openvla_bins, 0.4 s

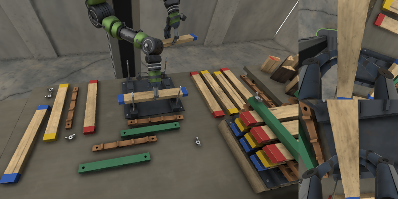R 21 -28 752, -3 66 75, -18 -74 64, 44, tips 0 -30 144, 12 31 146, -12 31 146. L 130 -357 885, -2 66 75, 42 69 -59, 44, tips 0 30 145, 12 -31 146, -12 -31 146. Base. Camera 629, 3 -66 -75

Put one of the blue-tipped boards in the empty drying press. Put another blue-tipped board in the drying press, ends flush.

128 136 136 129 128 126 59 128 128 128 128 128 128 128 128 128 128 128 128 128 128 128 59 128 128 128 128 128 128 128 128 128 128 128 128
